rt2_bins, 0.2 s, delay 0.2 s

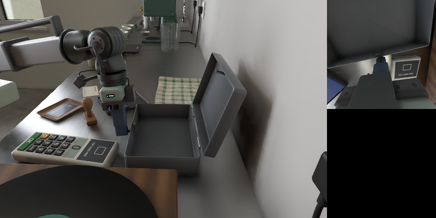R 850 -48 36, 14 -10 -98, 33 -93 14, 2. Camera 1125 -487 380, -30 82 -48, 94 35 1

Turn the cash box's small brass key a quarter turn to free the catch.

0 128 128 128 101 119 128 255
